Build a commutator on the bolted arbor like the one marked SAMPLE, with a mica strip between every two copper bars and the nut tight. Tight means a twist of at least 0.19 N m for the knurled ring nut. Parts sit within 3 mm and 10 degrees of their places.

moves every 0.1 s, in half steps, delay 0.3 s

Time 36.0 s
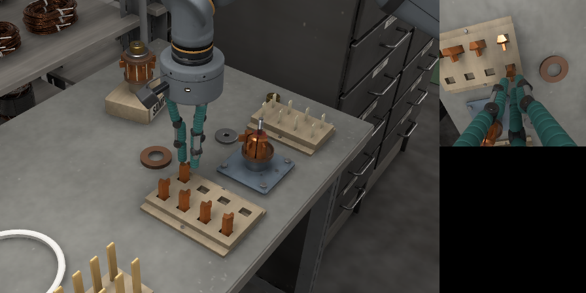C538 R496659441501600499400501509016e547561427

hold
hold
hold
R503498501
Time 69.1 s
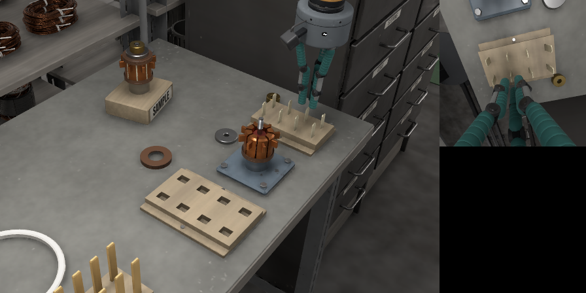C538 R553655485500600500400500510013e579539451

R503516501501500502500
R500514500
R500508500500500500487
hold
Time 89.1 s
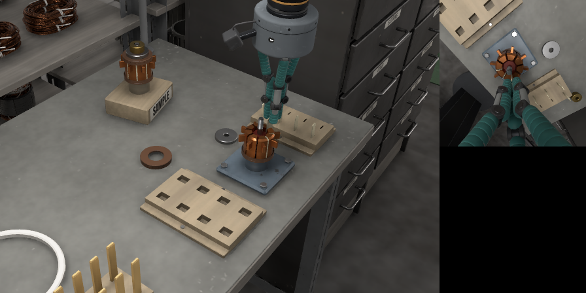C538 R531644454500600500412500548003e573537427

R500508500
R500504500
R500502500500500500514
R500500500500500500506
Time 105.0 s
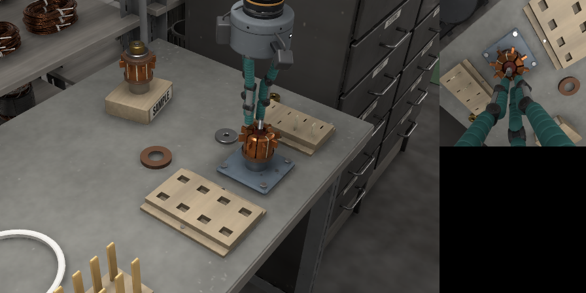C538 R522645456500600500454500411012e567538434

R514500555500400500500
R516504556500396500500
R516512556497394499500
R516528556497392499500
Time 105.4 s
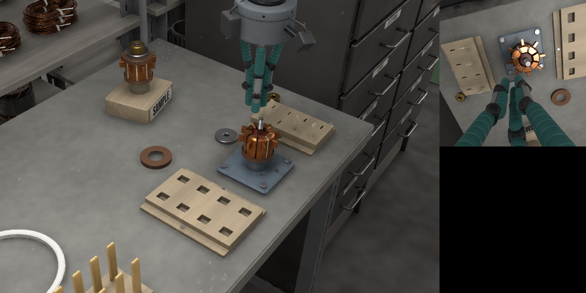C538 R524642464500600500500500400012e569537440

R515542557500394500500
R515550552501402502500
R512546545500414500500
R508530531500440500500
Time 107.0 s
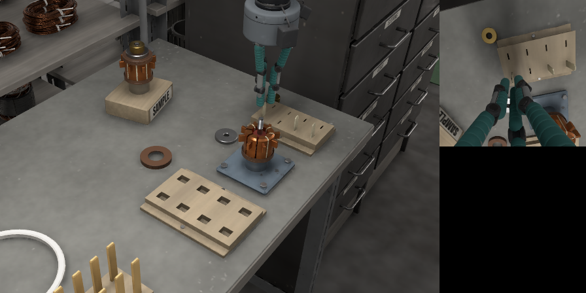C538 R530656486502600498600498491012e568546462

hold
hold
hold
hold
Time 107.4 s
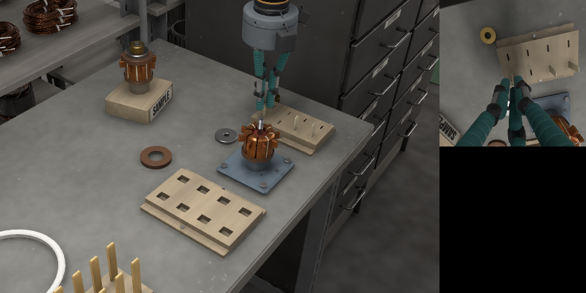C538 R530658486502600498600497491011e568547462

hold
R500492500
R500480500
R498452496500502500500
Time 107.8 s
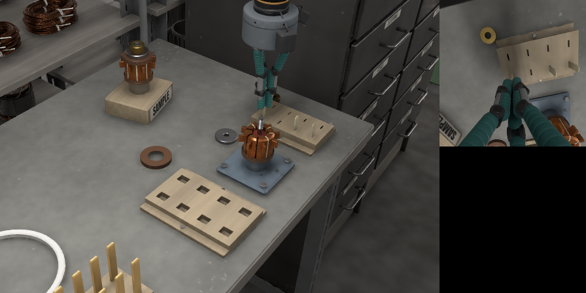C538 R530658486502600498600497491003e568547462

R498426490500510500500
R492412471499530498500e518464458
R485414448499552498500
R475438422502574499500
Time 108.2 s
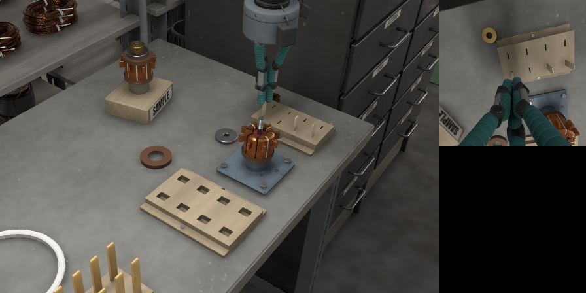C538 R530655486502600498600498491003e569545461

R472466405502592499500
R470488400502600499500
R470498404502596499500
R475506424500576500500
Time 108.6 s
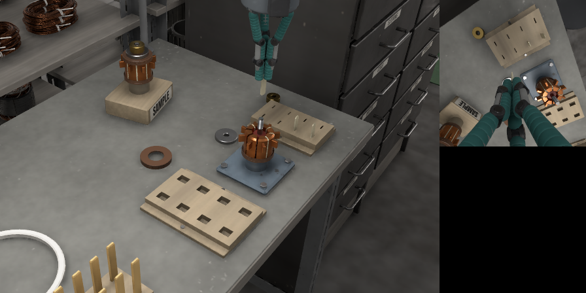C538 R527637479501600498593498463003e573537450

R483512447498554501500
R491512471498532501500
R497506488
R498502496501502502500
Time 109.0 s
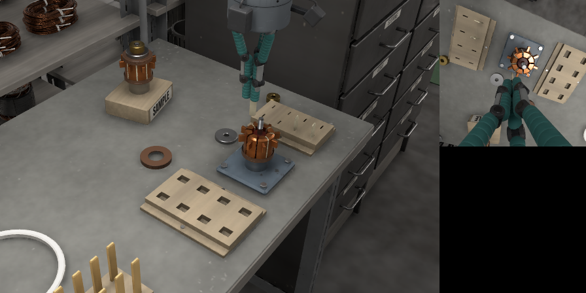C538 R521635456501600500542499409003e570535436

R500500500
R500500500500500500500
hold
hold
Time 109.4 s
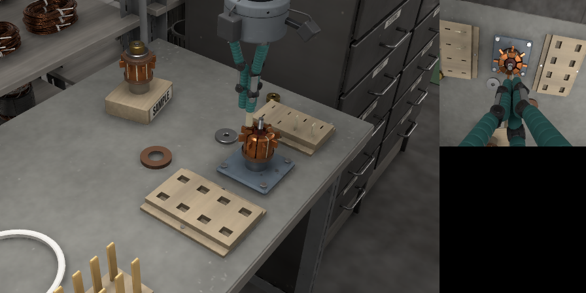C538 R519636452500600499528499404003e569536433

hold
R500502500502500499500
R500504500
R499508498
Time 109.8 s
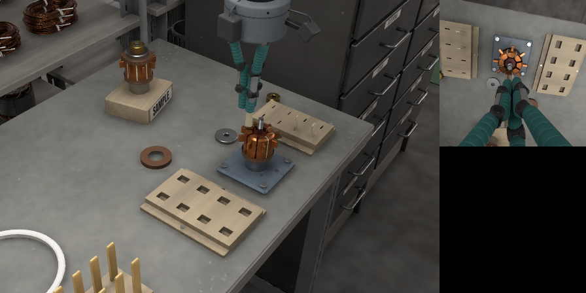C538 R519637452500600499528499404003e569536433

R499510498
R500510500501500502500
R500510500
R502512499
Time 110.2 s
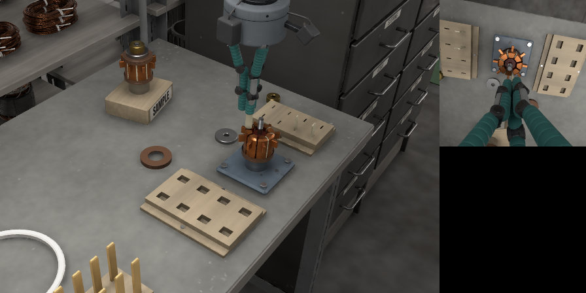C538 R519637452501600500528500404003e568536433

R501512502
R501512502
R500510500
R500510500
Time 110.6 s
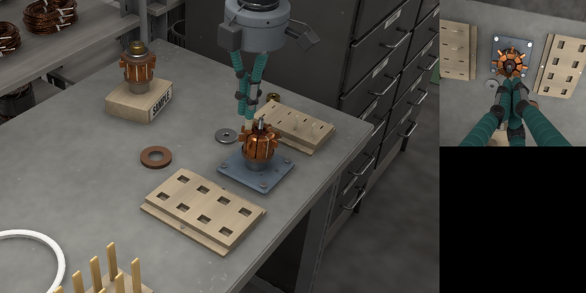C538 R519640452500600500528500404003e568536433

R500512500
R500512500
R500510500
R500510500
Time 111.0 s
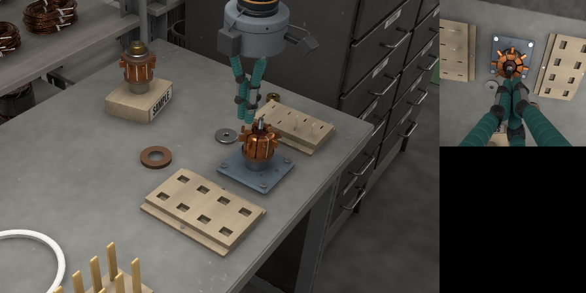C538 R519643452500600501528500404003e567537433

R500512500
R500512500
R500510500
R500506500
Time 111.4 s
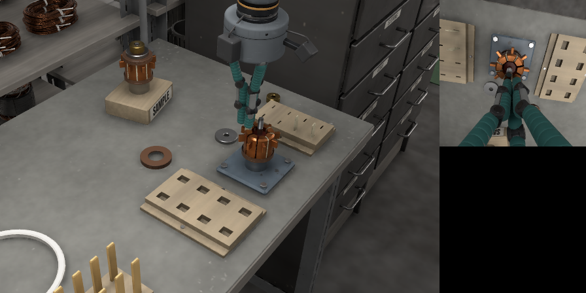C538 R519645452500600500528500404003e566538434

R500502500500500500514
R500500500500500500506
hold
hold
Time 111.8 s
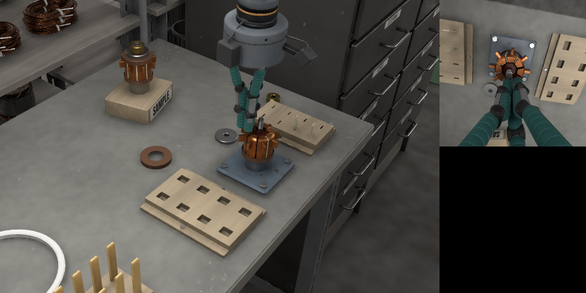C538 R519647452500600500528500404003e565539434

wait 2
R500494500
R500484500
R501466502500498500500
R503454503500494500500
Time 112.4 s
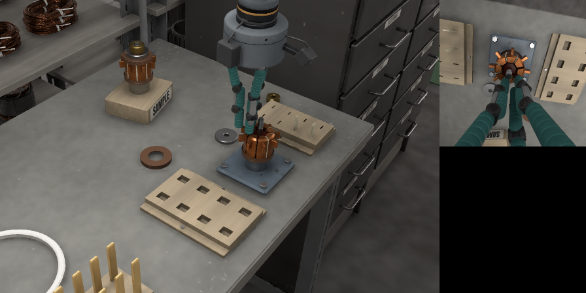C538 R519647452500600500528500404012e565539434

R516458513499480498500
R531472524499462498500
R550500542499438498500
R564526556499418498500
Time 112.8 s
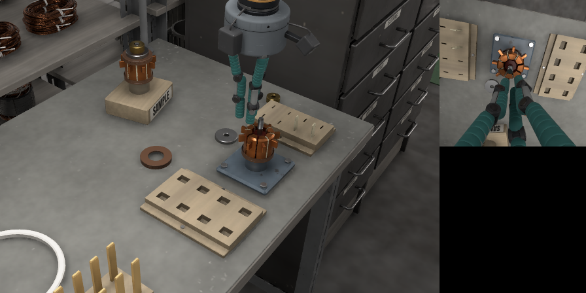C538 R520640453500600501530501405012e568536433

R571552564497408499500
R571568564498406501500
R567566557500414500500
R554554547500430500500
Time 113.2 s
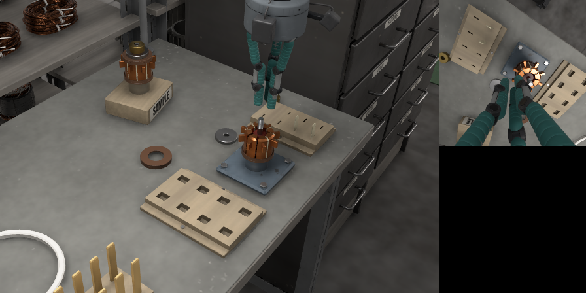C538 R528638459500600501561500421012e574533439

R534532529500456500500
R517514515500478500500
R506504504500492500500
hold
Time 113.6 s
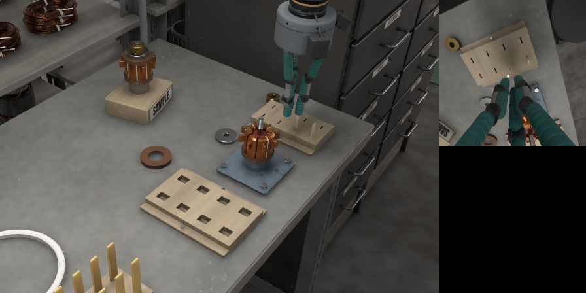C538 R543653473500600499598500480012e577535452

hold
R500502500498500496500
R498504501498500494500
R498512501
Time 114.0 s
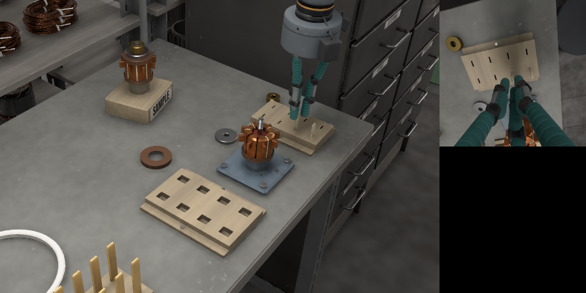C538 R546655475500600499600500491012e578535455

R498516501499500498500
R500514500
hold
R500502500
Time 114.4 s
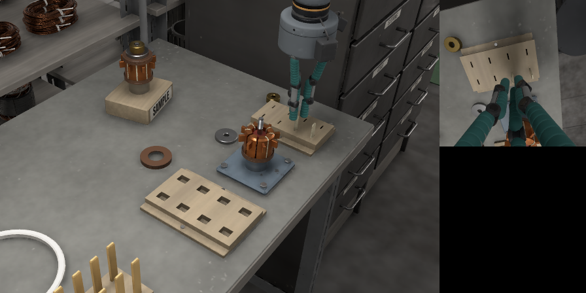C538 R545656475502600498600498490012e576537455

hold
R500502500500500500488
hold
hold
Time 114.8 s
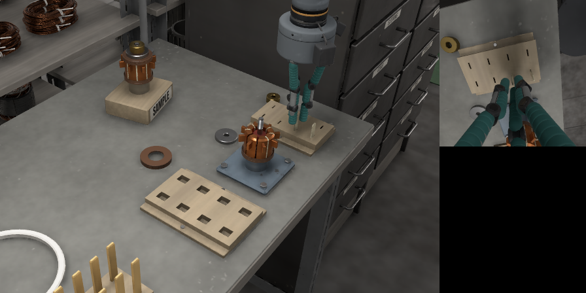C538 R545658475503600498600497490012e575538456

hold
hold
hold
hold
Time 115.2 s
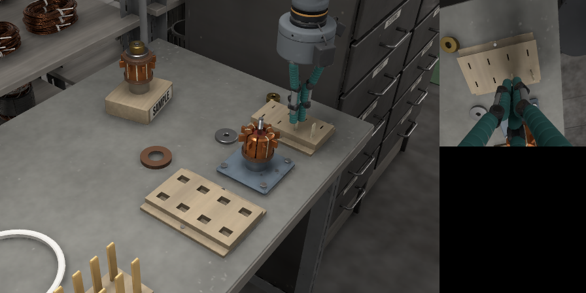C538 R545658475503600498600497490004e575538456

hold
R500496500
R500490500
R500472500
R499446498e524476473
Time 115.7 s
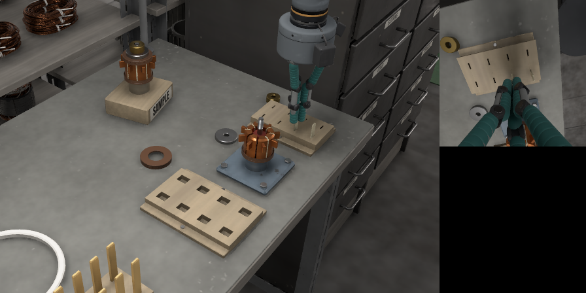C538 R545658475503600498600497490003e575538456

R490424491500504500500
R475414480502510499500
R456422471502516499500
R438444458500522500500
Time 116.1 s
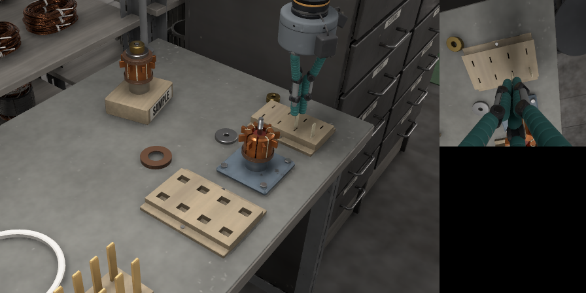C538 R545652476502600498600498491003e578535453

R423470449500526500500
R419488444502528499500
R426498440503528501500
R439502434502526504500
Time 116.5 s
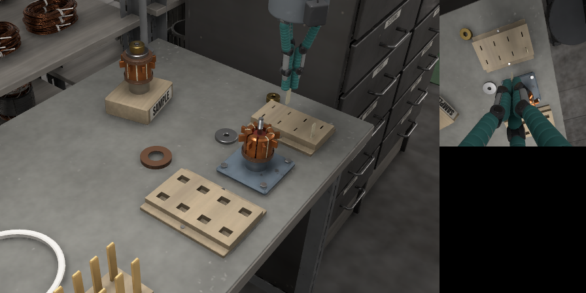C538 R537636470502600499598498479003e580531445

R463506435502522504500
R489510442501516502500
R502510458499508503500
R505506481
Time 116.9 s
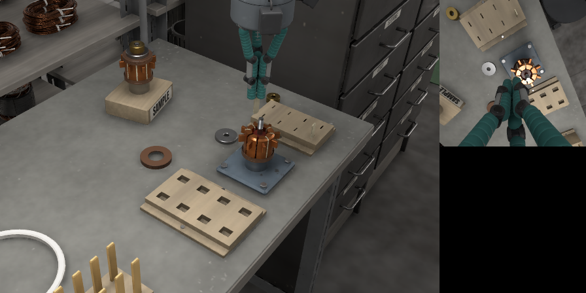C538 R521634457502600500591498460003e571535437

R502504495
hold
hold
hold
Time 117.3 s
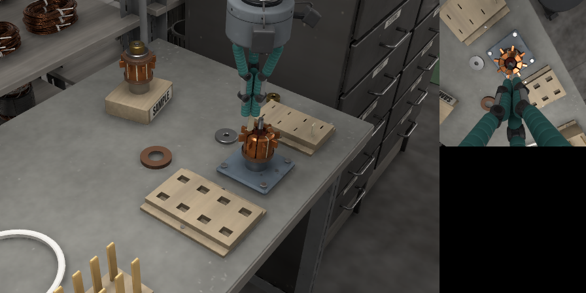C538 R520636448500600500588500453003e570534432

hold
hold
R502504499500502500500
R502506499
R500508500
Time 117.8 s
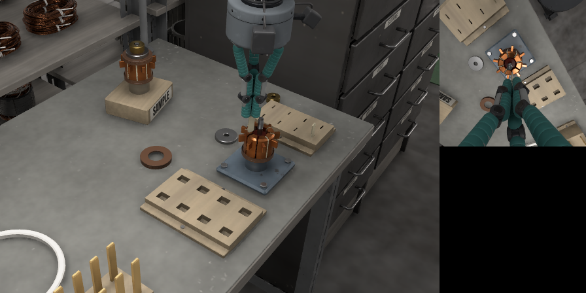C538 R520636447500600500588500453003e570534432

R500510500
R500512500
R500512500
R500512500
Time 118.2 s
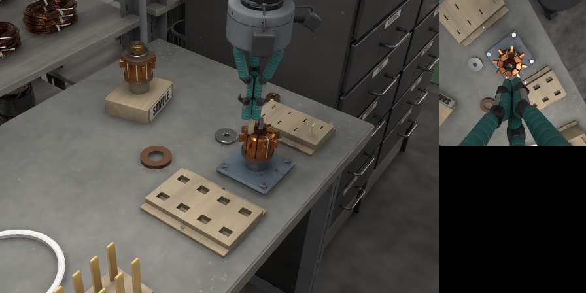C538 R520637447500600500588500452003e570534432

R500512500
R500510500
R500510500
R500512500
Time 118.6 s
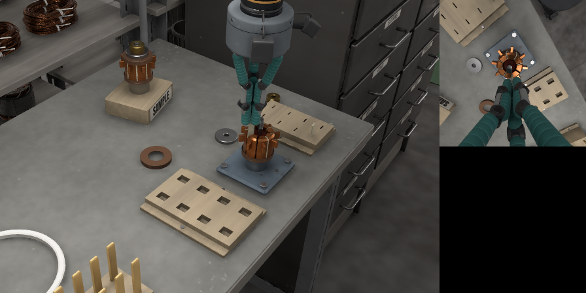C538 R520640447500600500588500452003e569535432

R500512500
R500510500
R500510500
R500512500
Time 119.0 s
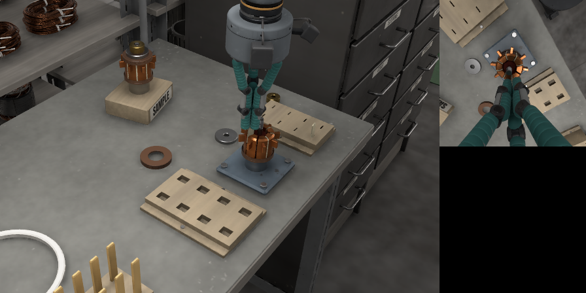C538 R520643447500600500588500452003e568536433

R500512500
R500510500
R500508500
hold
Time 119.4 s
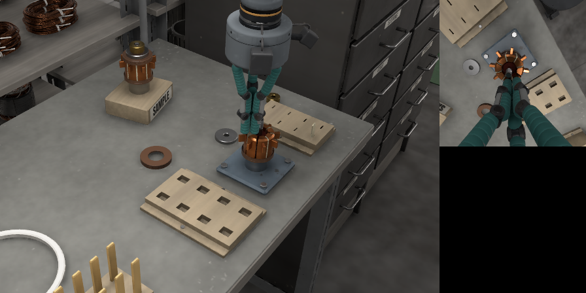C538 R520645447500600500588500452003e567537433

R500502500500500500514
R500500500500500500506
hold
hold
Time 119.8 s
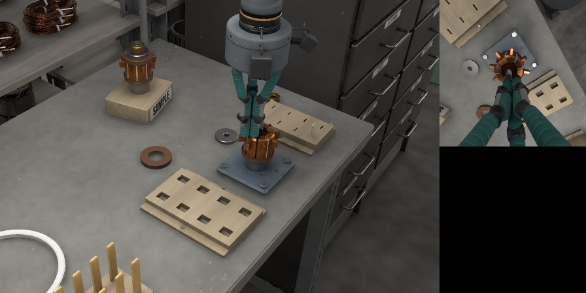C538 R520647447500600500588500452003e566537433

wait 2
R500494500
R500484500
R501466502
R506452504500498500500
